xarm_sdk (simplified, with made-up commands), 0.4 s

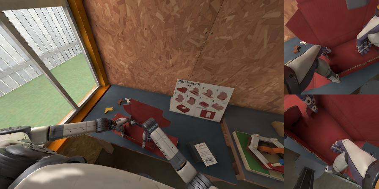R 340 66 39, -57 3 -82, 82 -4 -57, 64, tips 15 9 124, 21 88 125, 4 87 125, -12 87 121, -28 89 109. L 389 214 59, -6 -36 -93, -99 16 1, 96, tips 15 13 123, 21 -105 125, 5 -107 125, -14 -107 122, -28 -103 103. Camera 125 22 748, 67 20 -72, 28 -96 0
right.set_servo_cartesian([340.5, 65.5, 39.1, -145.5, -0.5, 87.2])
right.set_gripper_position(563)
right.move_thumb(15.2, 8.7, 124.0)
right.move_index(21.1, 87.8, 125.2)
right.move_middle(4.0, 86.6, 125.2)
right.move_ring(-12.4, 87.2, 121.5)
right.move_little(-27.6, 88.9, 109.0)
left.set_servo_cartesian([389.1, 213.9, 59.1, 179.7, -21.4, -98.9])
left.set_gripper_position(850)
left.move_thumb(15.1, 12.6, 122.9)
left.move_index(21.2, -104.8, 124.5)
left.move_middle(5.3, -107.2, 125.2)
left.move_ring(-14.0, -106.9, 121.6)
left.move_little(-27.7, -102.8, 103.1)

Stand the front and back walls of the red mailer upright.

right.set_servo_cartesian([322.1, 68.3, 72.0, -168.8, 0.3, 86.8])
right.set_gripper_position(581)
right.move_thumb(15.3, 7.6, 124.0)
right.move_index(21.1, 87.6, 125.1)
right.move_middle(4.1, 86.0, 125.6)
right.move_ring(-12.5, 87.0, 121.5)
right.move_little(-28.0, 89.4, 109.0)
left.set_servo_cartesian([390.4, 214.5, 54.5, 178.9, -21.9, -98.4])
left.move_thumb(15.1, 9.3, 123.8)
left.move_index(21.1, -105.1, 124.5)
left.move_middle(-4.7, -106.1, 125.2)
left.move_ring(-5.0, -105.7, 121.7)
left.move_little(-28.2, -104.8, 101.7)
